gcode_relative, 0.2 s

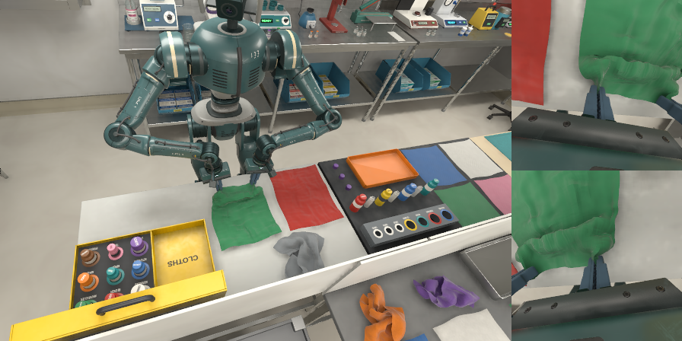R 347 -110 46, 7 16 -99, -1 -99 -16, 2. L 347 39 46, 7 -15 -99, -1 -99 15, 2. Base. Camera 961 -267 961, -57 28 -77, 30 94 13

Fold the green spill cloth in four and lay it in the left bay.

T1 G91 G1 X-19.5 Y0.4 Z-13.0 A-0.7 B1.4 C0.5 S0.8
T2 G91 G1 X-19.6 Y0.1 Z-13.9 A0.5 B1.1 C-0.5 S0.5
